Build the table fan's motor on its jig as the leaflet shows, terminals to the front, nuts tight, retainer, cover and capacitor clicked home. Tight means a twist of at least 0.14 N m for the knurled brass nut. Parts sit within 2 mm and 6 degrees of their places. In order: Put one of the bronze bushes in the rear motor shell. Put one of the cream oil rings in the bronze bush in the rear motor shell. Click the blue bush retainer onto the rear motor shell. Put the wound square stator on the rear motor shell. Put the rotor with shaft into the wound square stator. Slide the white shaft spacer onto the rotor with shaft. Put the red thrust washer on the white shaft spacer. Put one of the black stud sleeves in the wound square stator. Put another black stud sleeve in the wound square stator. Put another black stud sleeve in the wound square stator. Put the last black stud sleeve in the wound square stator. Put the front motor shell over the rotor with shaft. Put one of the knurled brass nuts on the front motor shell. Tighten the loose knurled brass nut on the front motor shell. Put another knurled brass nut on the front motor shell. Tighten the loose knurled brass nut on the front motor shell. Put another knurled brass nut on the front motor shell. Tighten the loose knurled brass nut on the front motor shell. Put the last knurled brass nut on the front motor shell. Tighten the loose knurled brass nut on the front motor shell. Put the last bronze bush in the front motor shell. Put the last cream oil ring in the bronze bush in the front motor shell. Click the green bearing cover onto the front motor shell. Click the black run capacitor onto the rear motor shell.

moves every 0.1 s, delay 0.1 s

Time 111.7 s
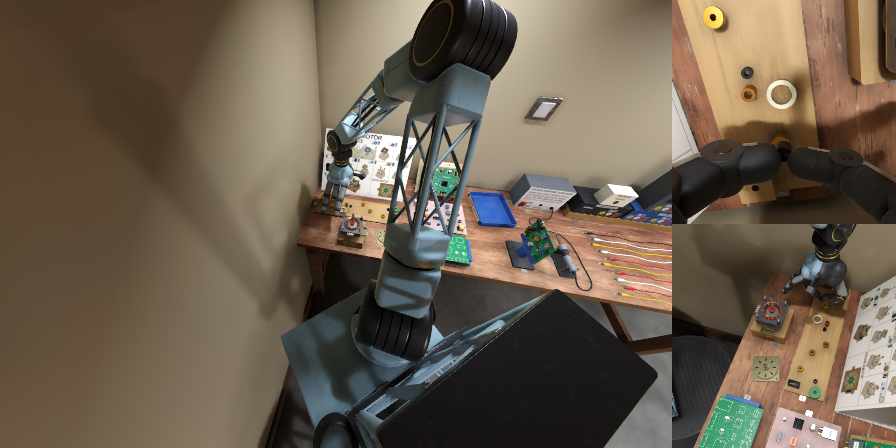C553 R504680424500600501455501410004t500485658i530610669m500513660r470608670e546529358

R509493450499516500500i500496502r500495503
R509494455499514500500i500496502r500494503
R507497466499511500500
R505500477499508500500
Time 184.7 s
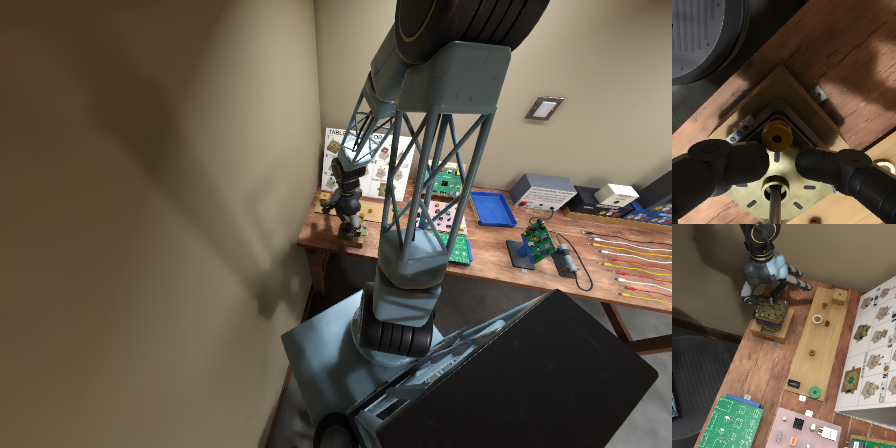C553 R508680386500600500446500584017t500477658i530625657m500518660r470623658e532512332

R481500495
R479501496
R484501496t500505498
R496501491t500507497
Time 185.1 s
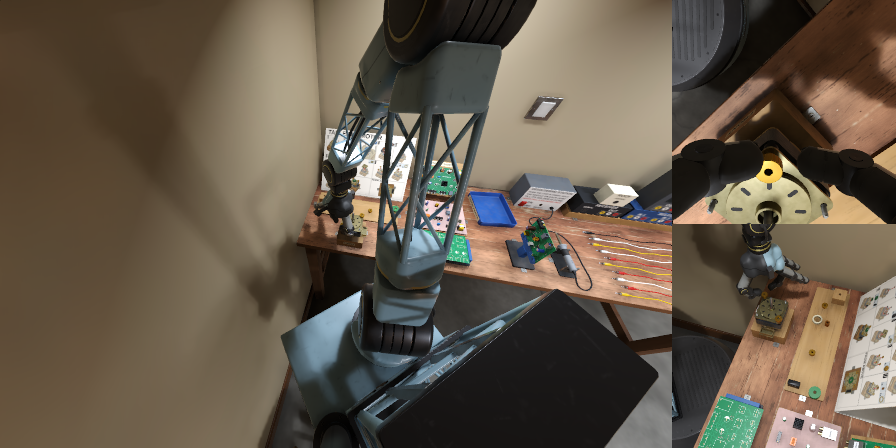C553 R501680384500600500446500584021t500474659i530625657m500519660r470623658e529511331

R508500487t500505498
R514500492t500501500
R516500500t500499501
R517500505
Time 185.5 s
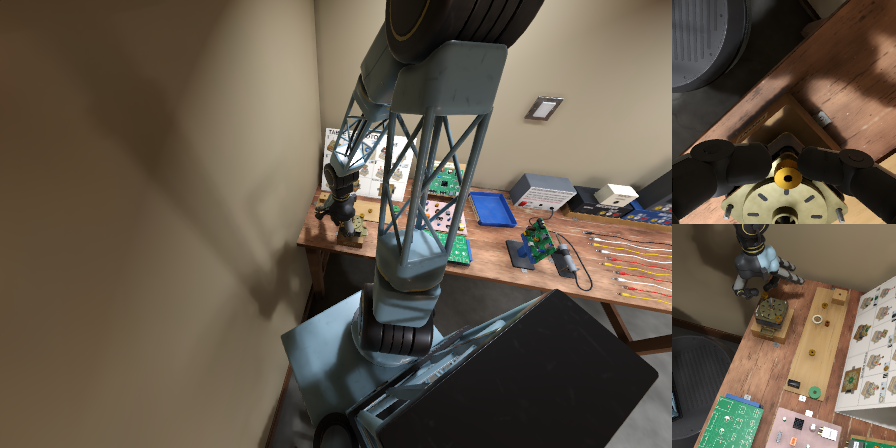C553 R504680380500600500446500584016t500480657i530625657m500519660r470623658e529510329

R518500506m500499500
R520501504
R515501505m500495499
R503500510m500494498
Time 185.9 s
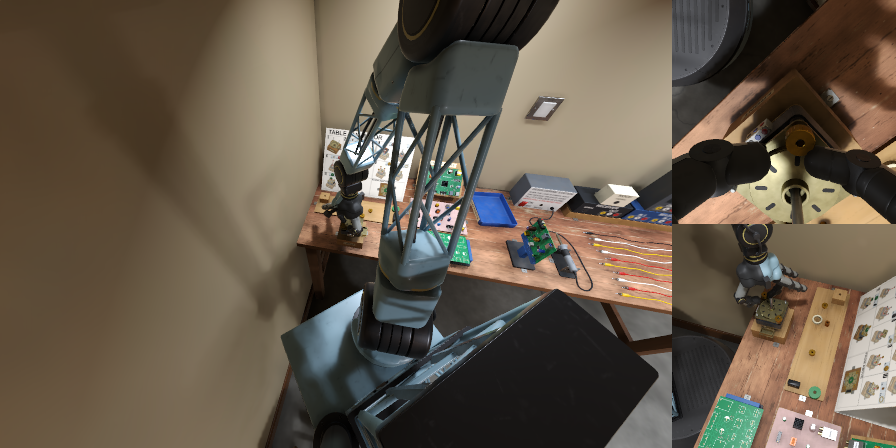C553 R511680382500600500446500584021t500479658i530625657m500523661r470623658e532511329

R491500513
R486500507m500499500
R485500499m500501500
R484500495
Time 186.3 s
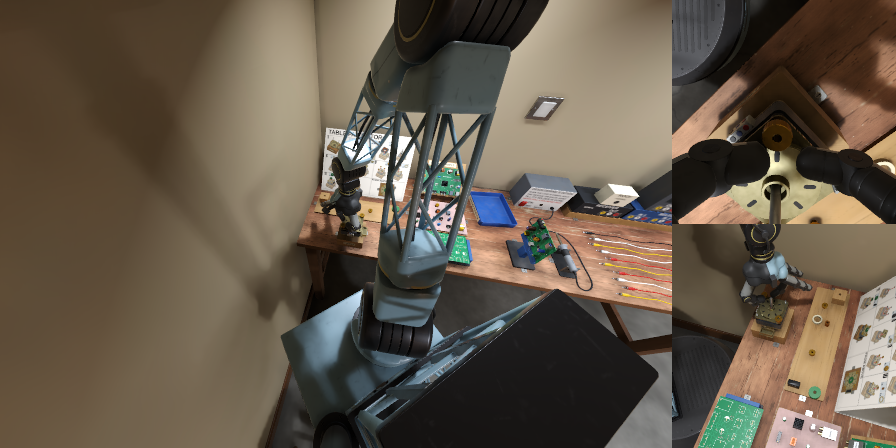C553 R508680386500600500446500584017t500478658i530625657m500519660r470623658e532512331

R481500495
R479501497
R484501496t500505498
R496501491t500507497
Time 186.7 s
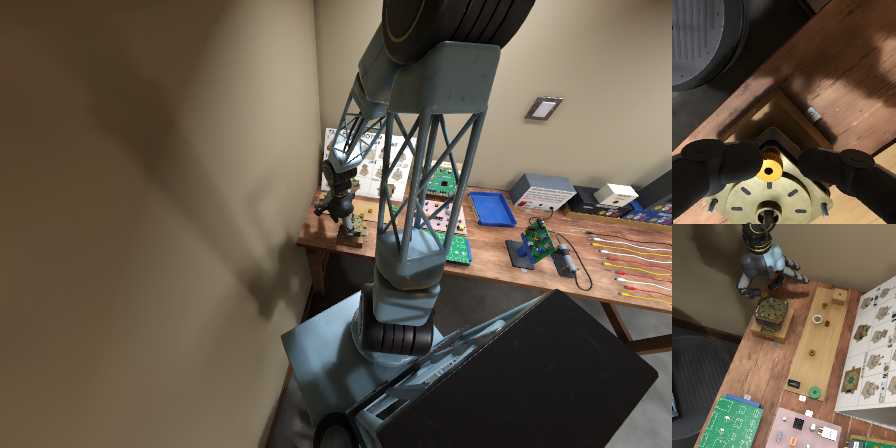C553 R501680384500600500446500584022t500474659i530625657m500519660r470623658e528511331

R508500487
R514500492t500501500
R516500500
R517500505t500499501
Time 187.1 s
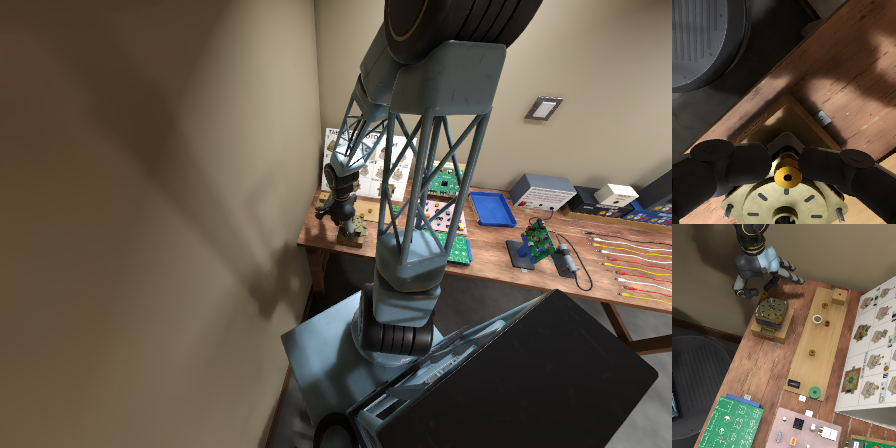C553 R504680380500600500446500584017t500479657i530625657m500520660r470623658e529510329

R518500505
R519501504m500496499
R515501505m500494499
R503500510m500493498
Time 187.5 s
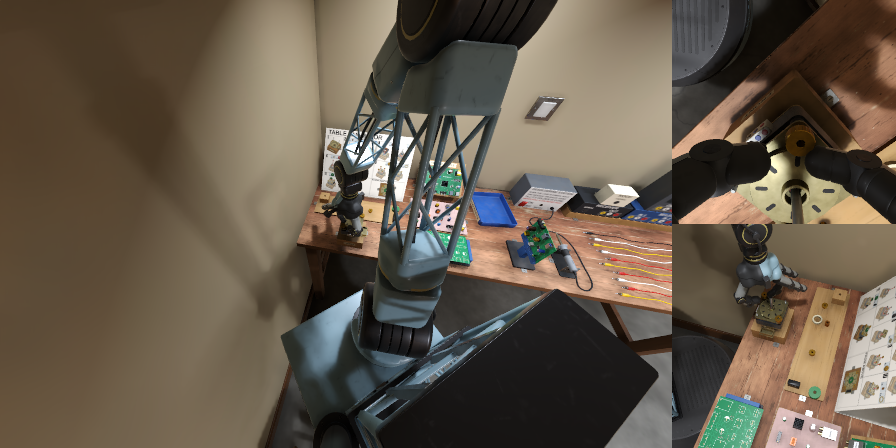C553 R511680382500600500446500584021t500479658i530625657m500523661r470623658e532510329

R492500513m500496499
R486500508m500499500e498503508
R488500501m500501501
R493500498
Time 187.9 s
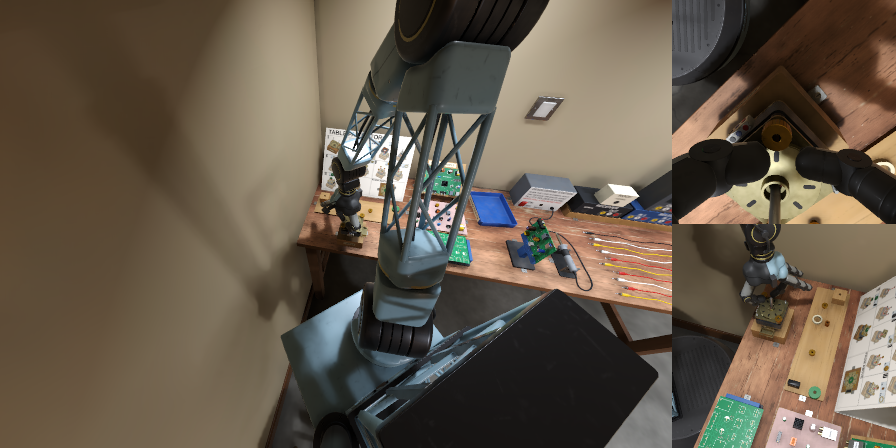C553 R508680386500600500446500584017t500478658i530625657m500518660r470623658e532512332

Rm500501500
Rt500502499
hold
Rt500503498
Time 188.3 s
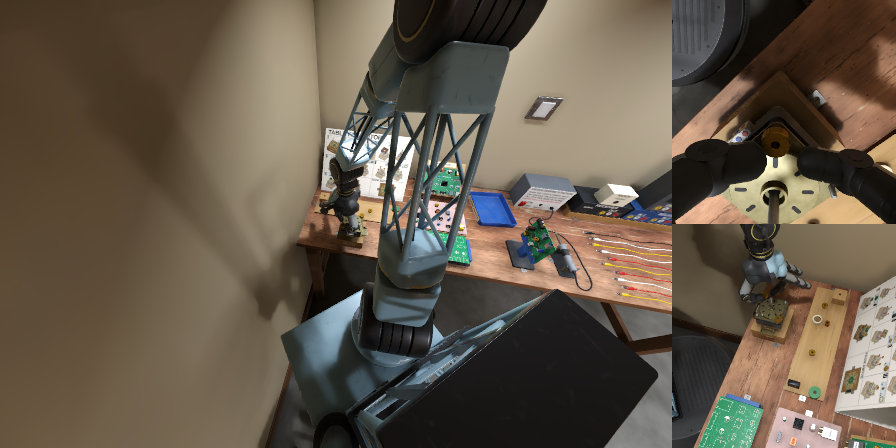C553 R507680386500600500446500584020t500476659i530625657m500519660r470623658e531512332

R496500500t500504498
R489500497
R483500495t500505498
R480501497t500506498
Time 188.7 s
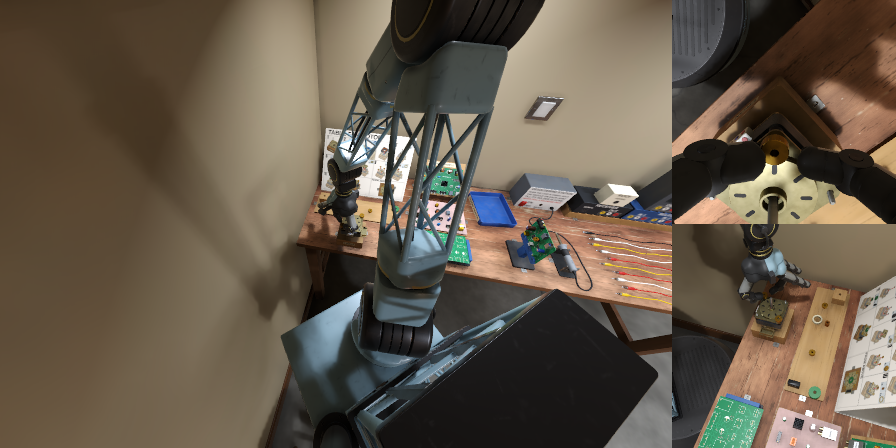C553 R504680384500600500446500584021t500475658i530625657m500519660r470623658e530512332

R484502497t500507498
R496501492t500508497
R508500487t500504498
R514499492t500499500
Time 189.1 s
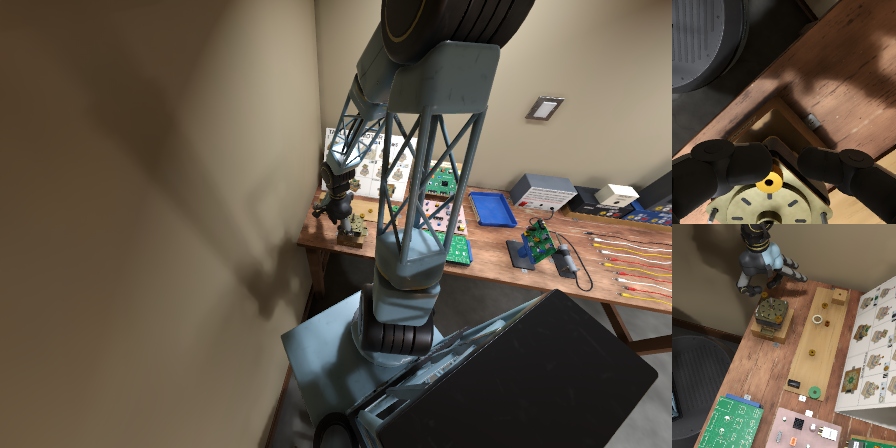C553 R501680381500600500446500584015t500481657i530625657m500519660r470623658e528511331

R515500500t500497501
R516500505
R518500505
R520501504
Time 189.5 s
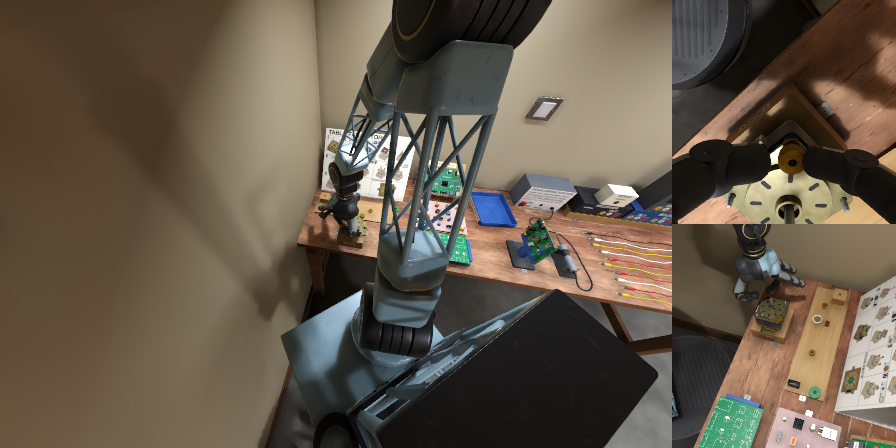C553 R507680381500600500446500584021t500479657i530625657m500523661r470623658e531510329

R515501505m500494499
R503501510m500493498
R492500513m500497499
R486500508m500500499
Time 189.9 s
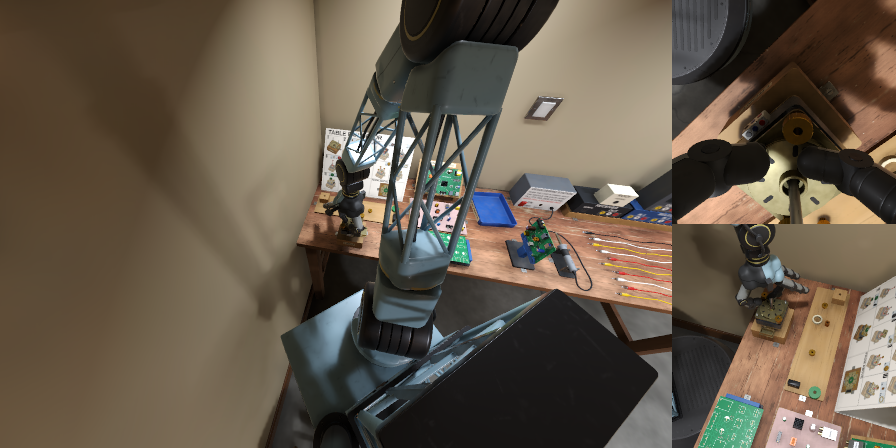C553 R510680385500600500446500584017t500478657i530625657m500518660r470623658e533511330

R484499500m500501500
R483500494
R481500494
R480501497t500504499
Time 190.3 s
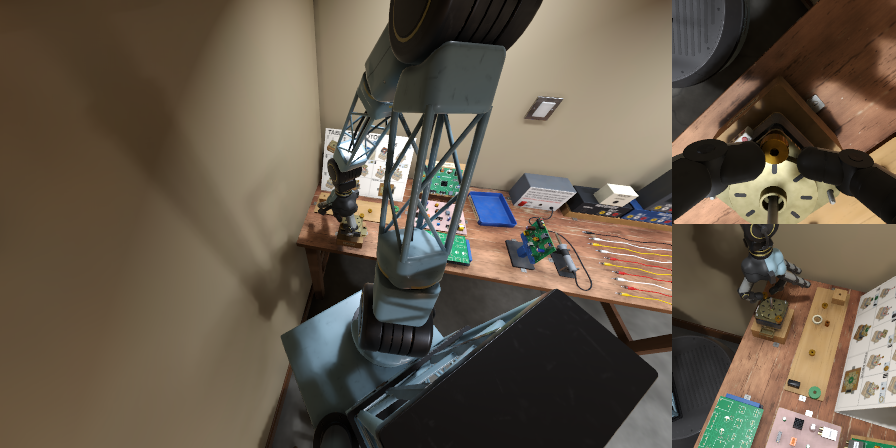C553 R504680385500600500446500584021t500475658i530625657m500519660r470623658e530512332

R485501496
R496501491t500507498
R508501487
R514500492t500501500
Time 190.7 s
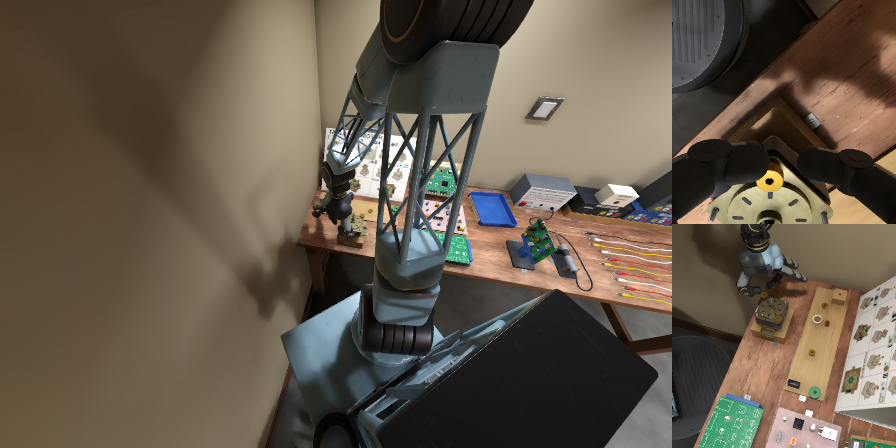C553 R501680381500600500446500584017t500479658i530625657m500519660r470623658e528511330

R515500500
R516500505t500499500
R518500506t500499500
R520500504
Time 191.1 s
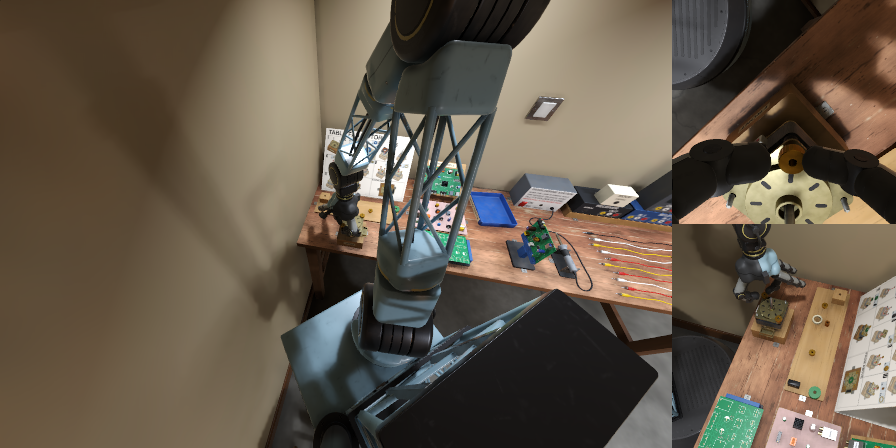C553 R507680382500600500446500584021t500479658i530625657m500523661r470623658e530510329

R515501505m500495499
R503501510m500494498
R492500513
R486500507m500499500
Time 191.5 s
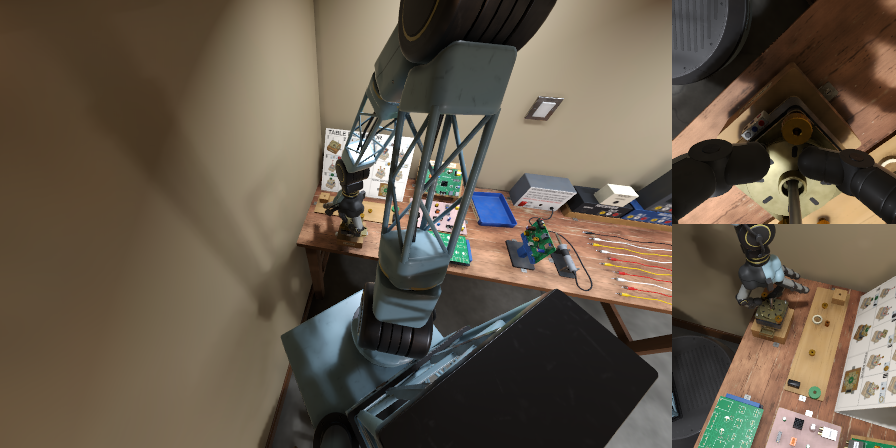C553 R510680385500600500446500584017t500478658i530625657m500519660r470623658e532511330

R485500499m500501500
R484500495
R481500495
R480501497t500503499
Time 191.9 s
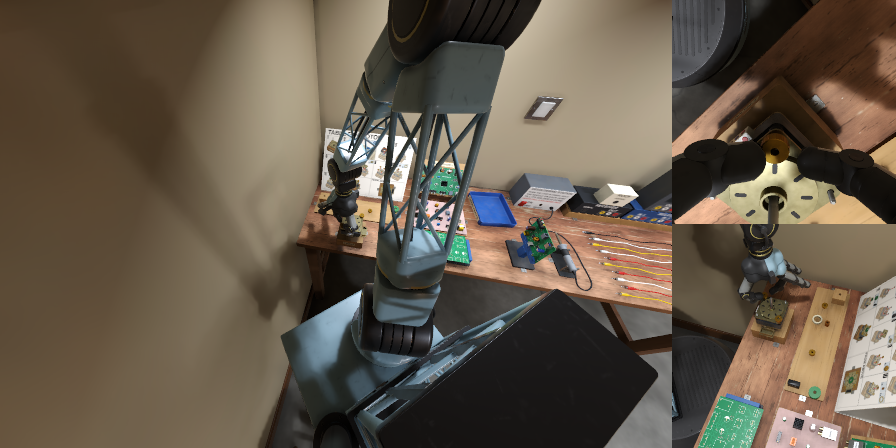C553 R504680385500600500446501584021t500475659i530625657m500519660r470623658e530512332

R484501496t500505498
R496501491t500507498
R508500487t500504499
R514500492t500501500
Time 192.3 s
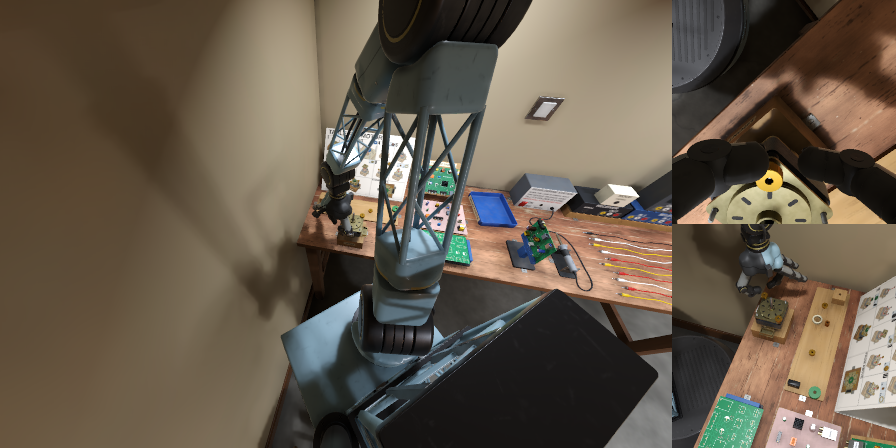C553 R501680381500600500446500584018t500479658i530625657m500519660r470623658e527511330

R516500500
R517500505t500499500e512501501
R518500506
R519501504m500496499
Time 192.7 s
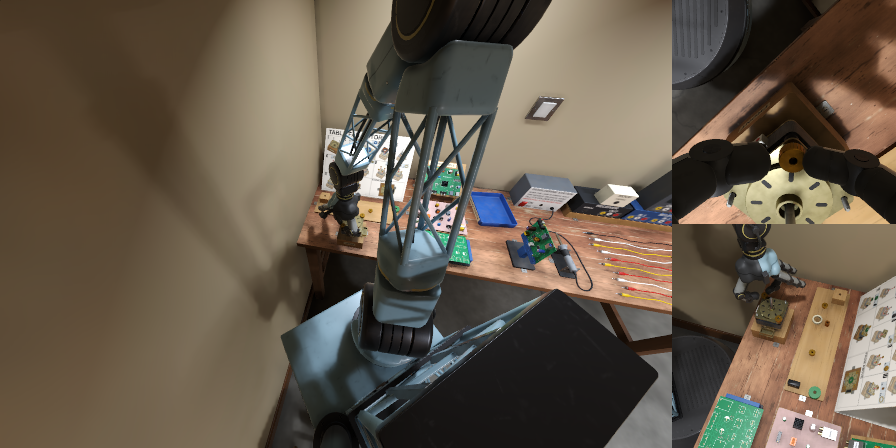C553 R507680382500600500446500584021t500479658i530625657m500523661r470623658e531510329

R514501504m500494499
R503500510
R495500513
R495501509m500500499
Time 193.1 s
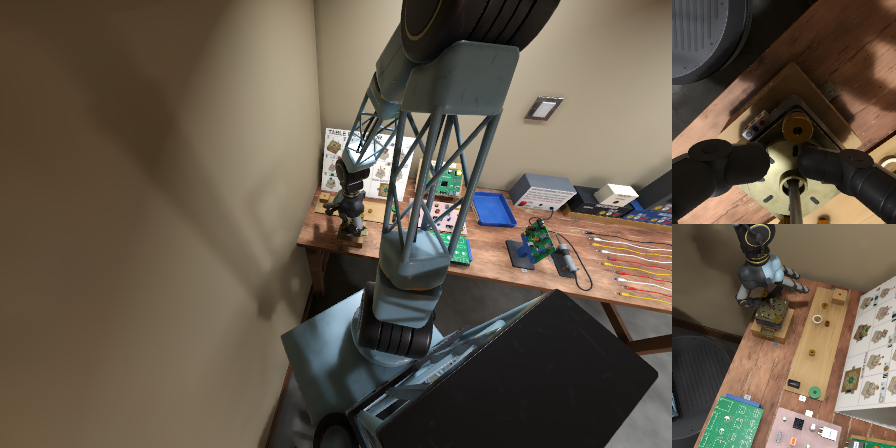C553 R510680385500600500446500584017t500478658i530625657m500519660r470623658e533511330

Rm500501500
hold
hold
R493500499
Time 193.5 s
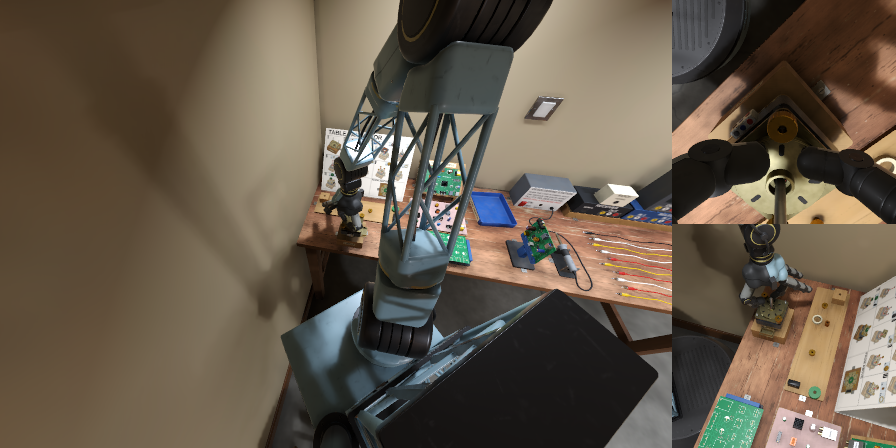C553 R510680386500600500446500584017t500478658i530625657m500519660r470623658e533512332

R487499498
R483499496
R482500494
R481501496t500504499
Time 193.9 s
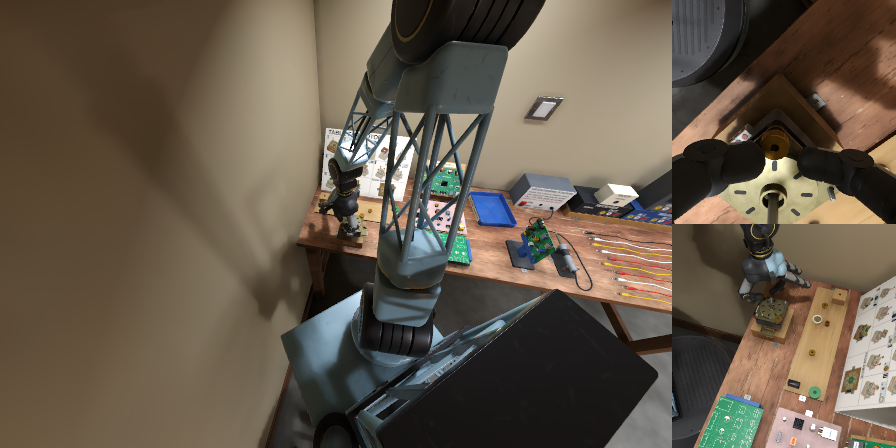C553 R505680385500600500446500584021t500475659i530625657m500519660r470623658e531512332

R481501497
R491501493t500507498
R503501488
R513500490t500502499
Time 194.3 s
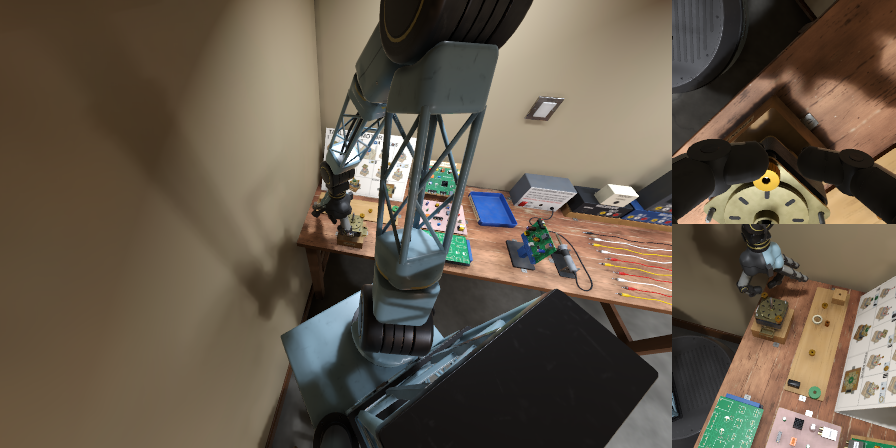C553 R501680382500600500446500584018t500478658i530625657m500519660r470623658e528511331

R515499497t500499500
R516500504
R517500506
R519501505
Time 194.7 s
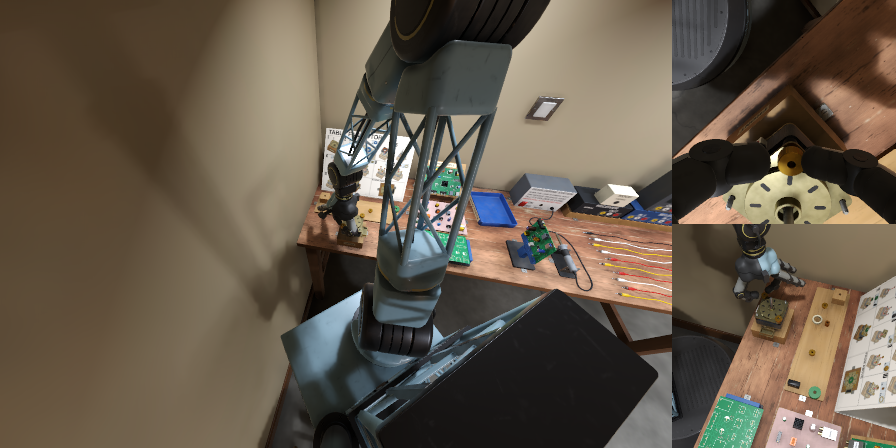C553 R506680381500600500446500584021t500479658i530625657m500523661r470623658e530510329

R518501503m500496499
R508501507m500494498
R496500513m500494498
R487500511m500499500
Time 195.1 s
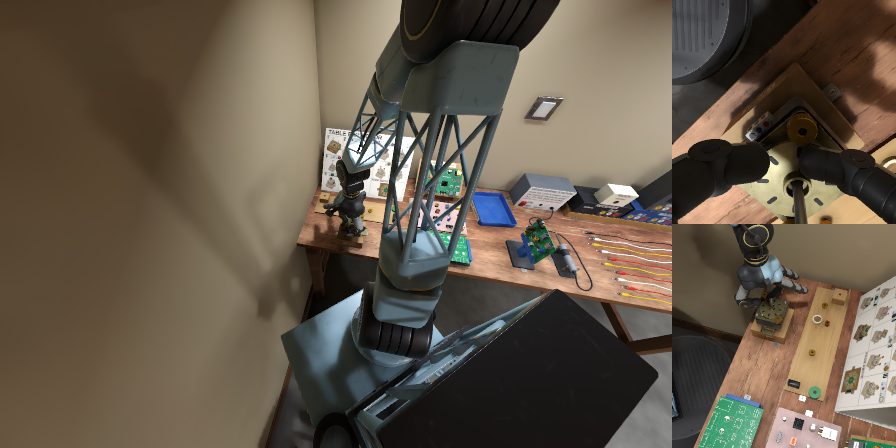C553 R511680384500600500446500584018t500478658i530625657m500519660r470623658e533511330

R485500503
R484500496
R482500494m500501500
R479501495t500503499
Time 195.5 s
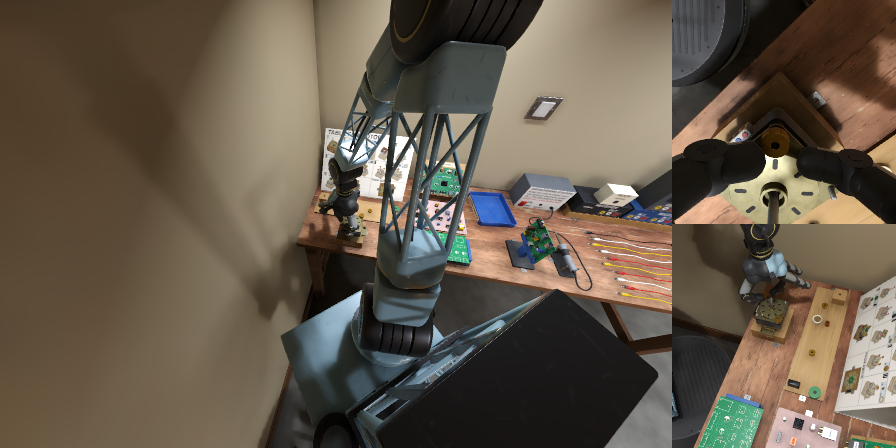C553 R505680385500600500446500584021t500475659i530625657m500519660r470623658e530512332

R481501496t500505498
R491501493t500507497
R503500487t500507497
R512499489t500502500
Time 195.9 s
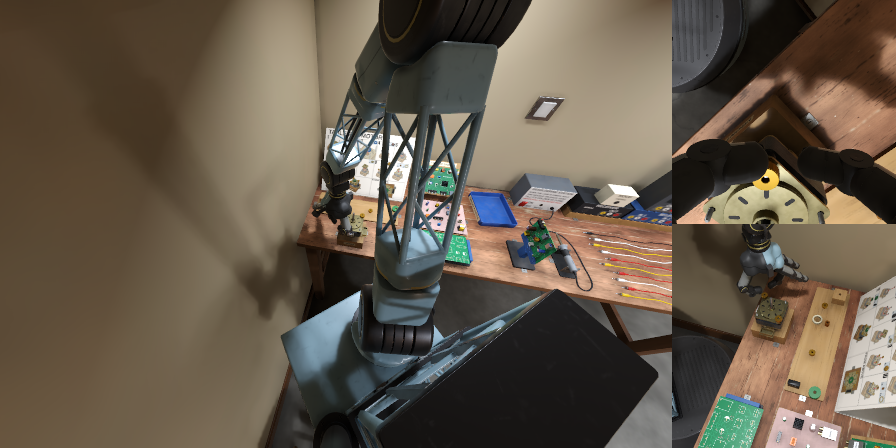C553 R501680382500600500446500584018t500478657i530625657m500519660r470623658e528511331

R515500497t500500501
R517500504t500499501
R517500506
R521500507t500499500
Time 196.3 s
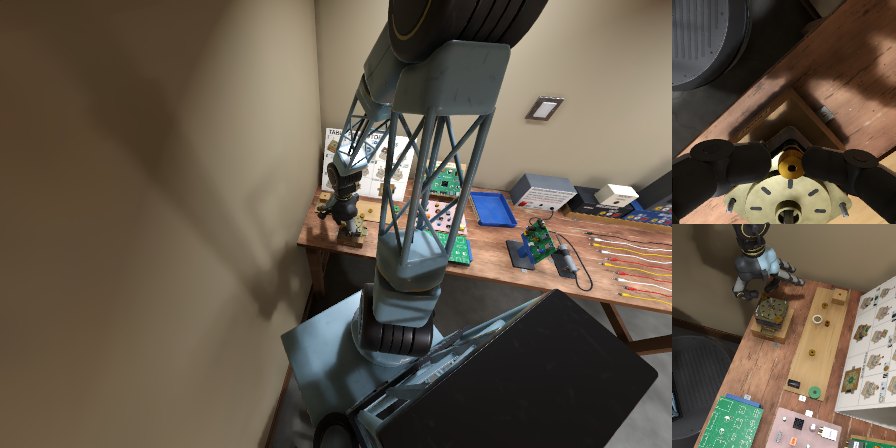C553 R506680381500600500446500584020t500479658i530625657m500523661r470623658e530510329

R519502504m500496499
R509502507m500494499
R496500513m500495499
R488500511m500499500
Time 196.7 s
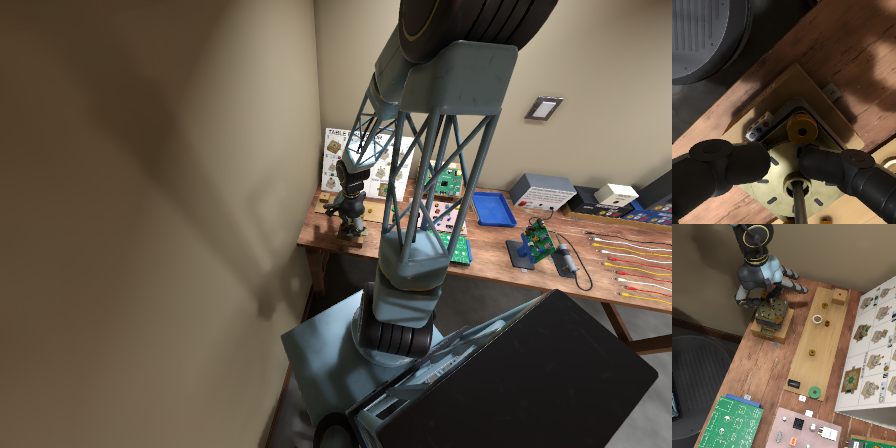C553 R511680384500600500446500584017t500479658i530625657m500519660r470623658e532511330

R485500503e497502505
R484500496m500501500
R482500494
R477500494
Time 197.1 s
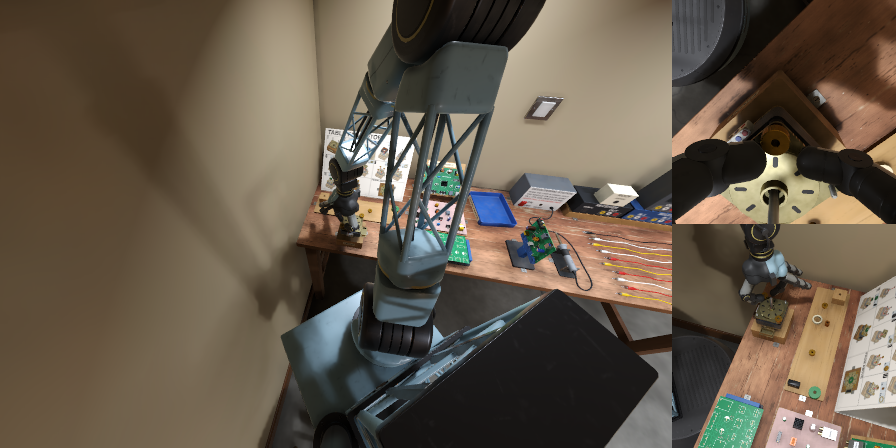C553 R505680385500600500446500584020t500476659i530625657m500519660r470623658e530512332

R480501496t500504499
R491502493t500506498
R503500488500499501500t500506497
R511497492500494501500t500502499
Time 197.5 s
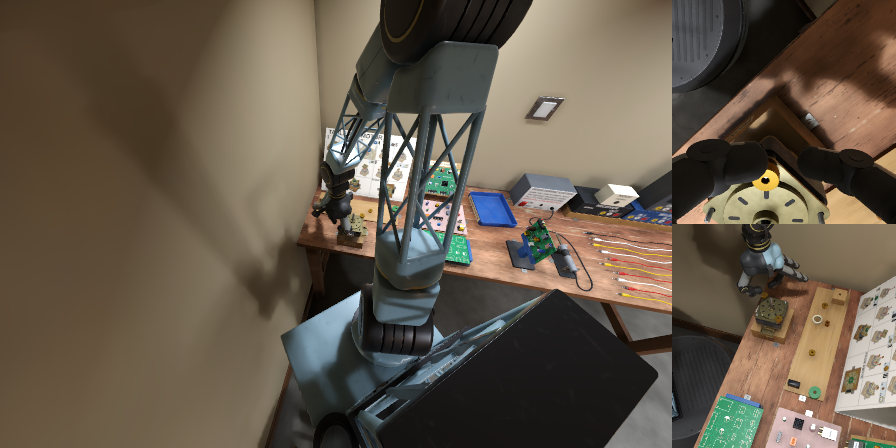C553 R500680382500600500446500584018t500478658i530625657m500519660r470623658e528511331

R512497503500487500500
R509499507500479500500t500499501
R506500505500474500500
R505500503500474500500
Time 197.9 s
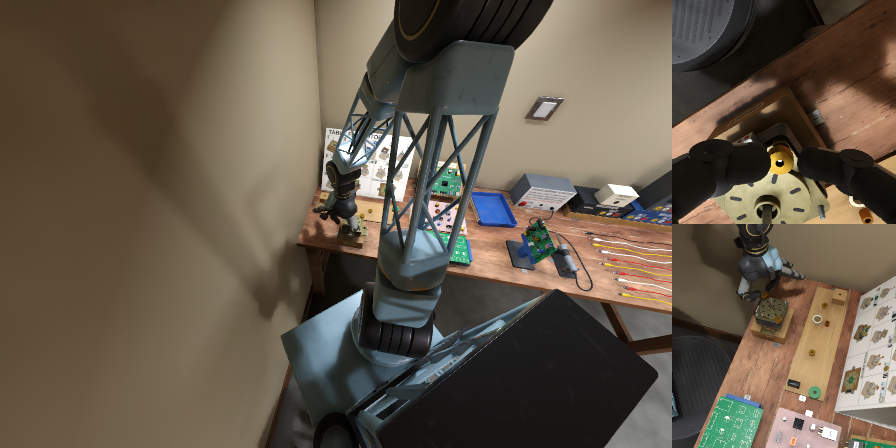C553 R505680382500600500428500569017t500479658i530625657m500519660r470623658e532511330

R503501502500477500500
R501501501500487500500
R501500500500496500500
hold
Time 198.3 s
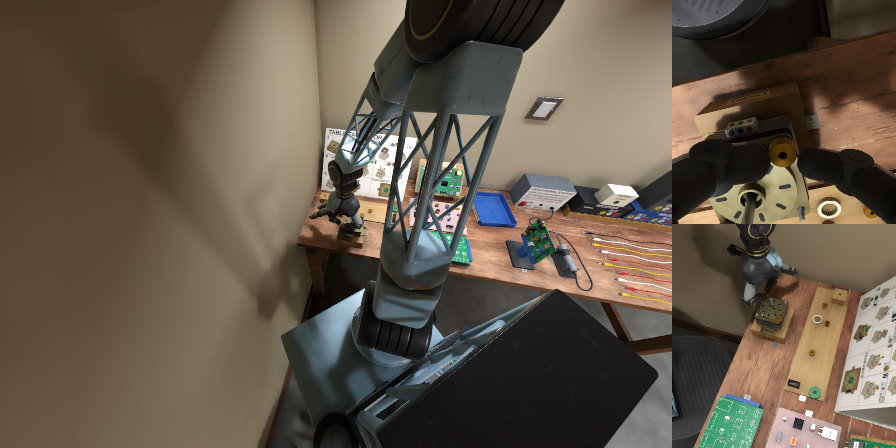C553 R505680383500600500412500548017t500479658i530625657m500519660r470623658e535512331

hold
Rt500502500m500498500
Rt500505500m500495500
hold
Rt500505500m500495500
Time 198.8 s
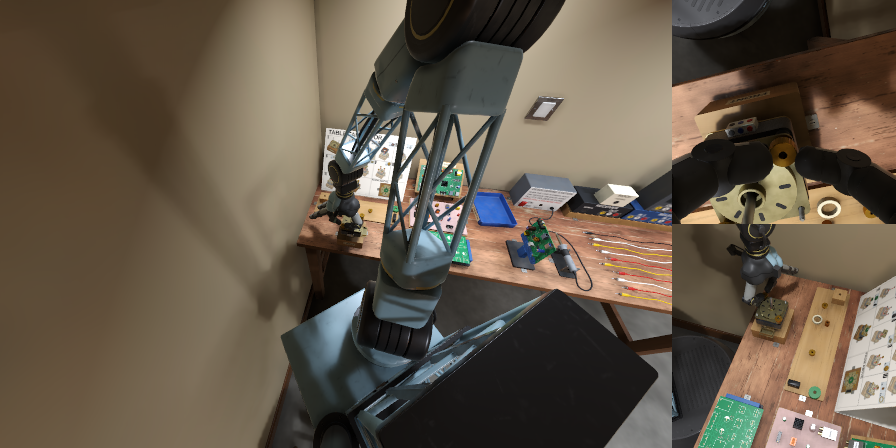C553 R506680383500600500412500548013t500481658i530625657m500517660r470623658e535511331

Rt500502498i500499501m500496498
Rt500507495i500496504m500487492r500498502
Rt500513491i500493506m500478486r500494505
Rt500515490i500491507m500476484r500491508
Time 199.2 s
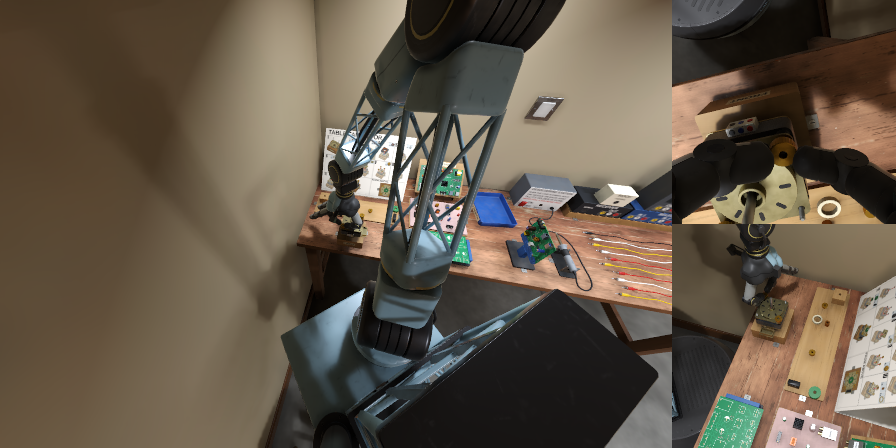C553 R506680383500600500412500548012t500481658i530623659m500516660r470622659e535511331

R500500500500501500500t500516490i500490507m500475484r500491507
R500501500500506500500i500494505r500492506
R500501500500512500500i500498502r500494504
R500501500500516500500r500497502
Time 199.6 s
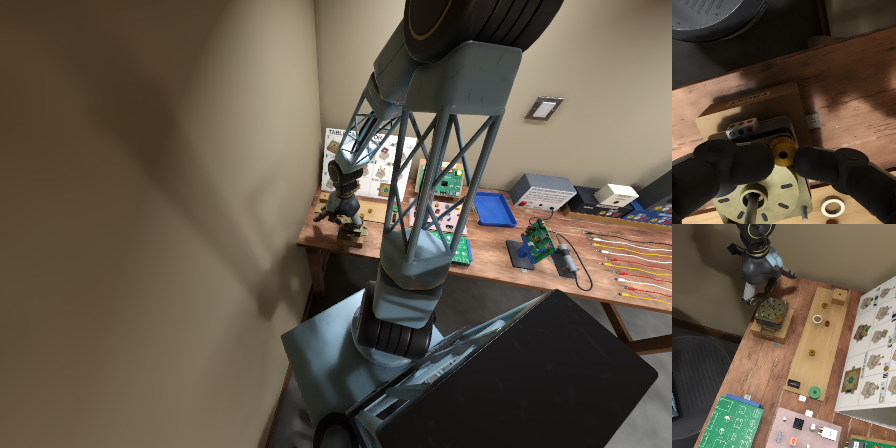C553 R506680383500600500415500553012t500481658i530609670m500516660r470610669e535511331

R500501500500517500500
R500502500500517500500i500499500
R500502500500517500500
R500502500500518500500
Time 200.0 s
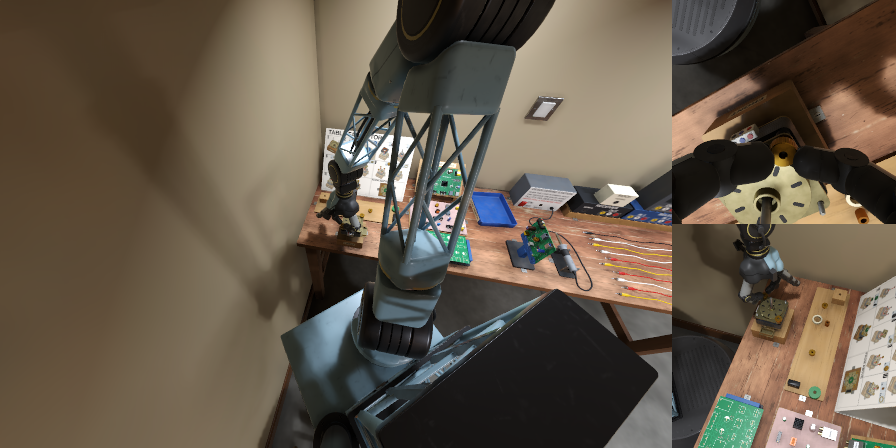C553 R506680383500600500430500571012t500481658i530605672m500516660r470606672e532511330

R500502500500518500500
R500502500500517500500
R500503500500517500500
R500503500500517500500
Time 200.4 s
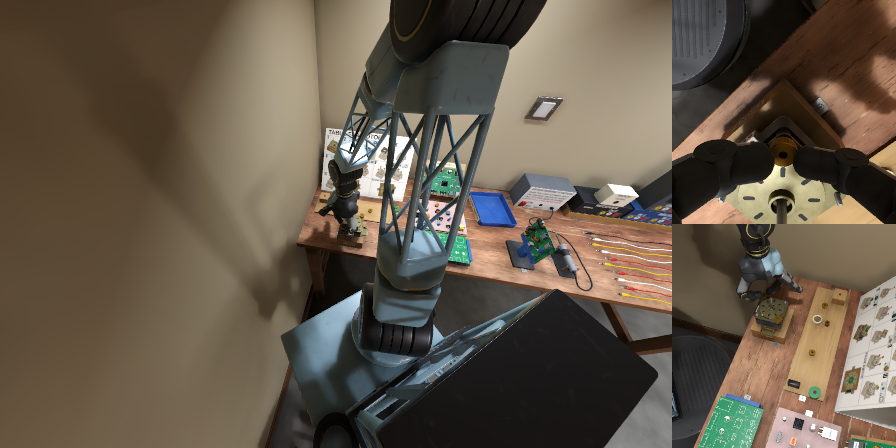C553 R506680383500600500449500586012t500481658i530602674m500516660r470605672e530511330

R500503500500517500500
R500503500500513500500
R500503500500509500500
R500503500500507500500
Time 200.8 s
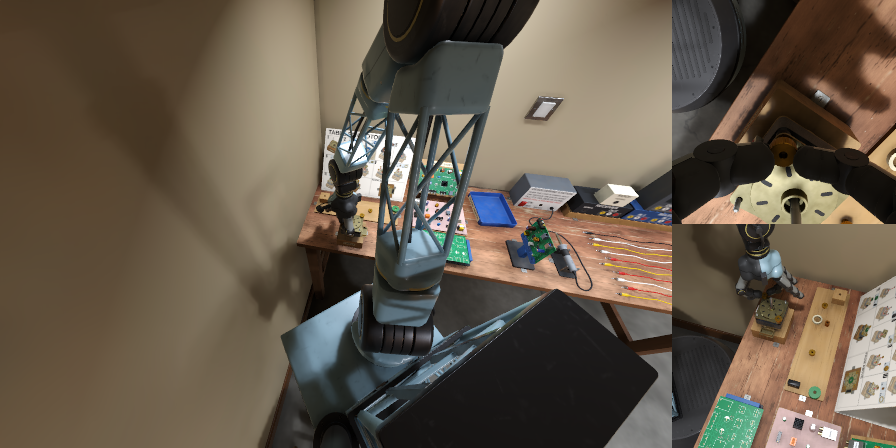C553 R506680383500600500467500594012t500481658i530602674m500516660r470605672e528511330

R500503500500506500500
R500503500500506500500
R500503500500506500500
R500503500500507500500
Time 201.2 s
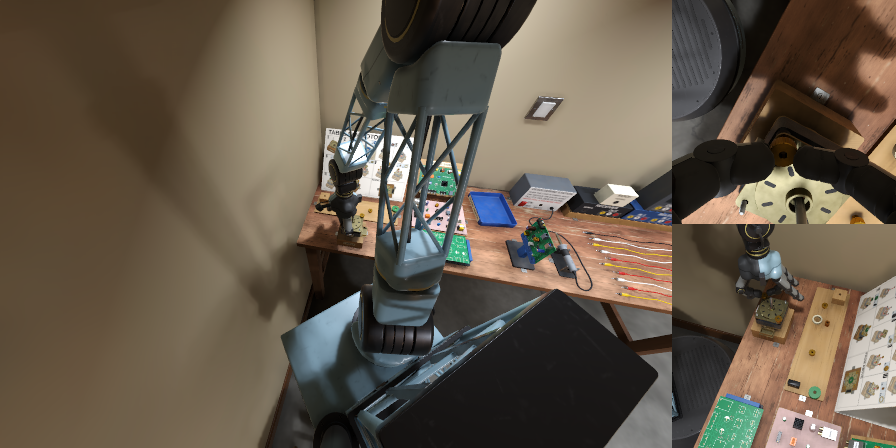C553 R506680383500600500474500597012t500481658i530602674m500516660r470605672e527511329

R500503500500507500500
R500503500500506500500
R500503500500506500500
R500500500500499500500
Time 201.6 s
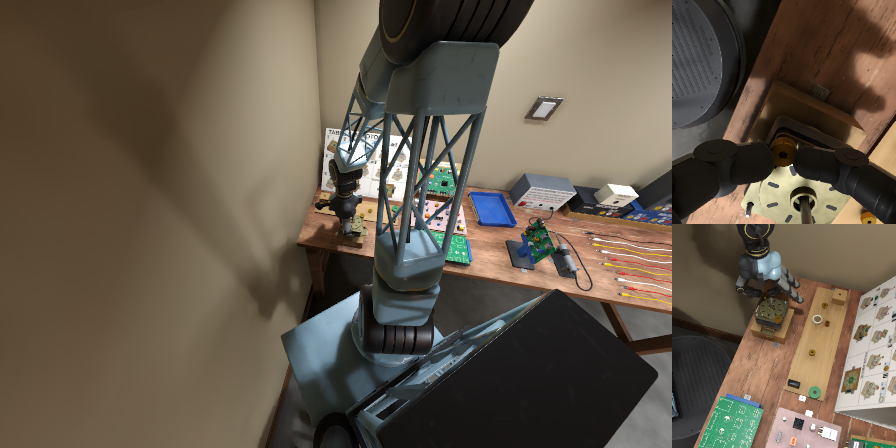C553 R506680383500600500482500598012t500481658i530602674m500516660r470605672e527511329

hold
hold
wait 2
Rt500510494i500504498m500483490r500502499
Rt500502499i500501499m500495498r500501500
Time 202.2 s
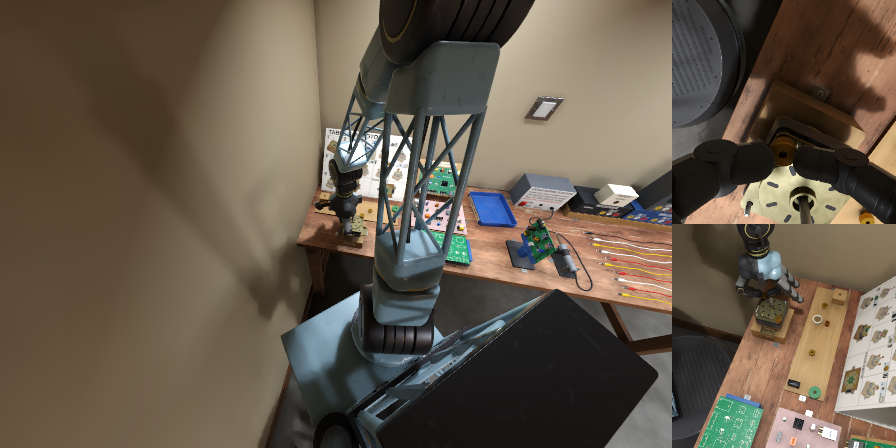C553 R506680383500600500480500598012t500481658i530602674m500516661r470605672e527510329

Rt500499500i500501500m500501500
Ri500499501
Rt500498500i500496503m500502500
Rt500498500i500499501m500502500r500501499
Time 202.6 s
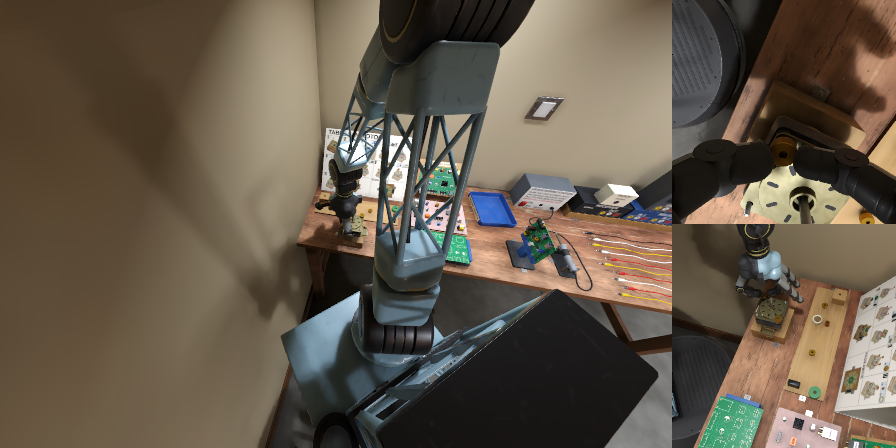C553 R506680383500600500480500598012t500481658i530603673m500517660r470605672e527510329

Rt500497500i500511493m500503500r500509494
Ri500518487r500515489
Ri500513491r500513491
Ri500509493r500507495
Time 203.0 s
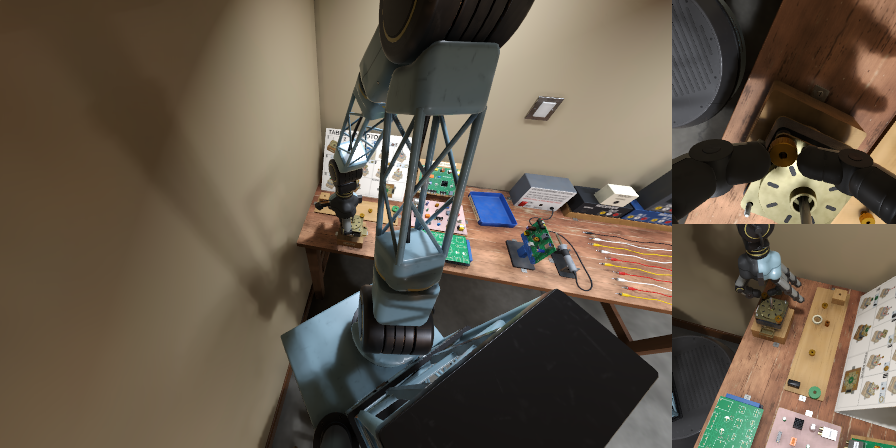C553 R506680383500600500480500598018t500478658i530610669m500519661r470610669e527510329

R500495500i500509492r500505496
R500479500i500508493r500506495
R501463501
R504454504r500505495
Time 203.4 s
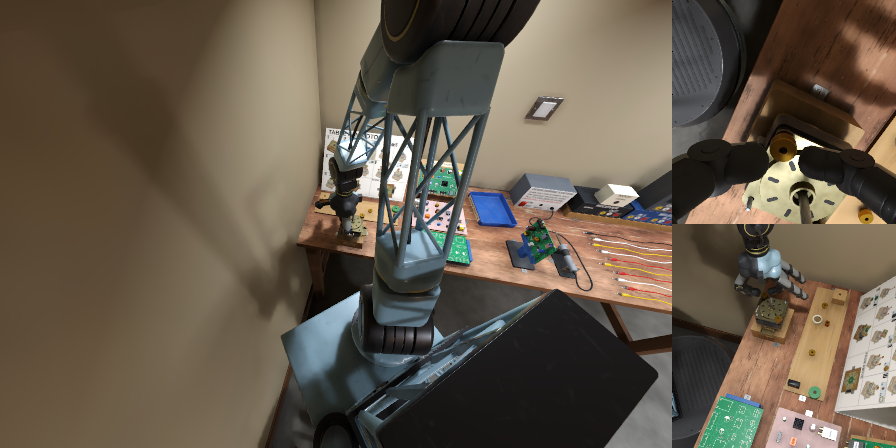C553 R506676383500600500480500598019t500478658i530621660m500520661r470619662e527509325

R509459511500498500500
R520479523499492500500r500503497
R529501534499486500500r500505496
R533516540499485500500
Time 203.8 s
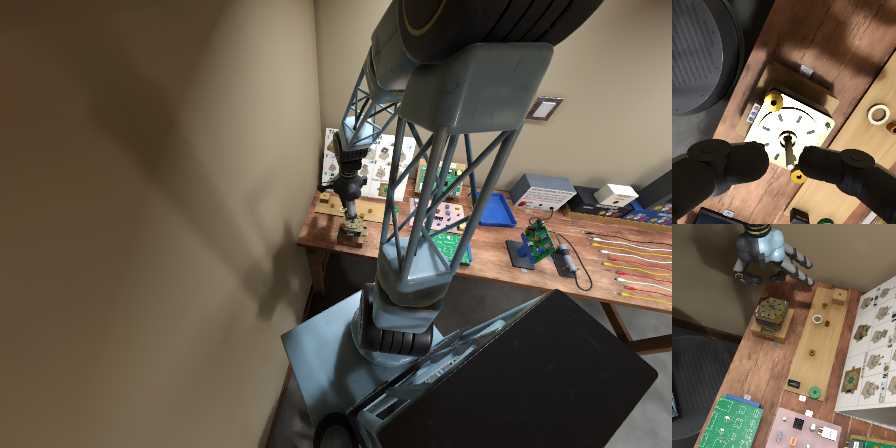C553 R510661388500600500475500597019t500478658i530624657m500520661r470620661e529505314

R533520539500486500500
R533520537501486500500r500501499
R533521538501486499500
R533521538501486499500e524520537
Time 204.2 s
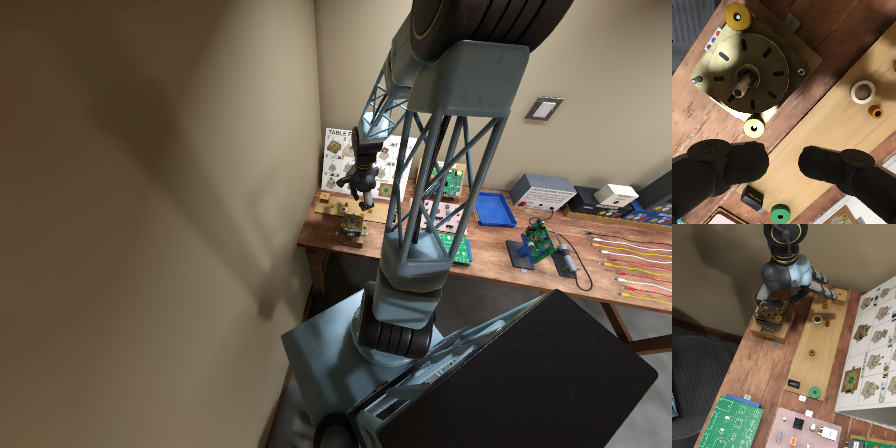C553 R524668404499600499455500589019t500478658i530624657m500520661r470625657e536511330

R530523536501486500500
R527530532501488500500
R521537525501492499500
R512543514501496499500
